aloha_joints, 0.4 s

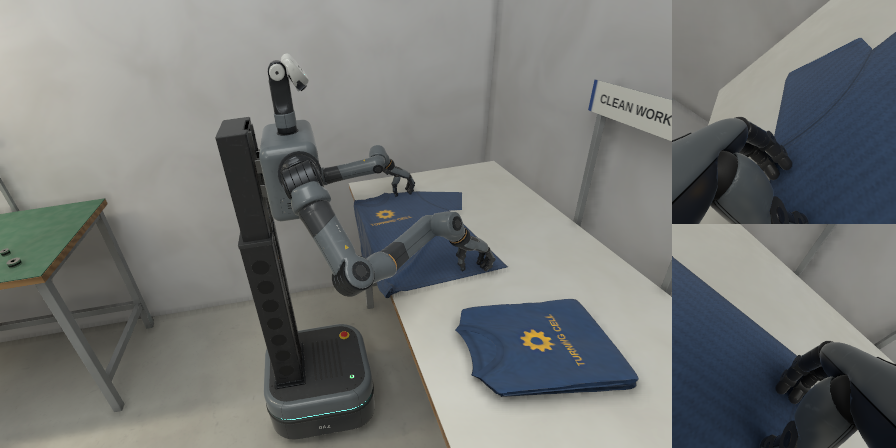R joints 15 44 -34 106 23 -61 38, 583 -218 819, 0 1 -100, 99 12 0, 46, tips 17 16 124, 26 78 125, 6 78 125, -15 78 121. L joints -9 33 -4 115 18 -66 24, 507 370 820, 1 0 -100, -99 -14 -1, 46, tips 17 -15 124, 26 -78 125, 6 -78 125, -15 -78 121. Torso joints 660. Base. Camera 94 -1243 1655, 5 86 -51, 99 -12 -11
[-0.149, 0.579, -0.067, 2.005, 0.319, -1.153, 0.415, 0.48, 0.017, -0.015, 0.124, 0.026, -0.078, 0.125, 0.006, -0.078, 0.125, -0.015, -0.078, 0.121, 0.266, 0.767, -0.587, 1.857, 0.405, -1.067, 0.670, 0.48, 0.017, 0.016, 0.124, 0.026, 0.078, 0.125, 0.006, 0.078, 0.125, -0.015, 0.078, 0.121, 0.660, 0.000, 0.000, 0.000]

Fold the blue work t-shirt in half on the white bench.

[-0.152, 0.575, -0.071, 1.997, 0.314, -1.143, 0.414, 0.41, 0.017, -0.020, 0.124, 0.026, -0.073, 0.125, 0.006, -0.072, 0.125, -0.015, -0.073, 0.121, 0.260, 0.765, -0.588, 1.857, 0.400, -1.063, 0.672, 0.41, 0.017, 0.021, 0.124, 0.026, 0.073, 0.125, 0.006, 0.073, 0.125, -0.015, 0.073, 0.121, 0.660, 0.000, 0.000, 0.000]
